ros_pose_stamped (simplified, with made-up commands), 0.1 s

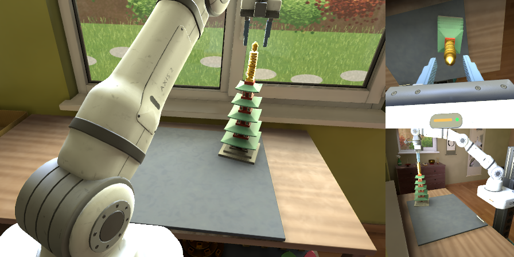R 675 -284 431, 0 0 -100, -12 -99 0, 50. Base. Camera -159 -167 600, 86 7 -51, 10 -99 2
pose: {position: {x: 0.6748, y: -0.2841, z: 0.4308}, orientation: {x: 0.998, y: -0.059, z: -0.001, w: 0.000}}
gripper: {position: 0.0496}
base: {forward: 0.0000, left: 0.0000, turn_left: 0.000}

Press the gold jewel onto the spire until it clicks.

pose: {position: {x: 0.6720, y: -0.2831, z: 0.4515}, orientation: {x: 0.998, y: -0.059, z: 0.000, w: 0.000}}
gripper: {position: 0.0598}
base: {forward: -0.0001, left: 0.0000, turn_left: 0.000}
